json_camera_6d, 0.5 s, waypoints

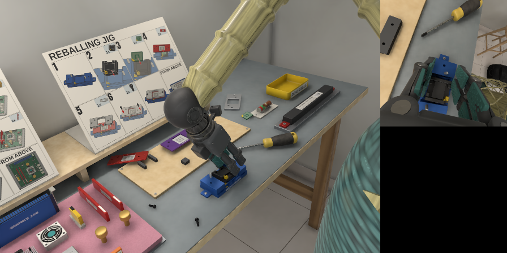R 101 89 826, 49 56 67, 68 24 -70, 43. Camera 570, -9 -84 -53
{"arm": {"position": [0.101, 0.089, 0.826], "rotation": [0.545, -0.796, 0.262, 0.679, 0.236, -0.695], "gripper": 0.043}}

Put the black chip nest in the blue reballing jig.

{"arm": {"position": [0.101, 0.094, 0.828], "rotation": [0.540, -0.825, 0.170, 0.689, 0.316, -0.652], "gripper": 0.033}}
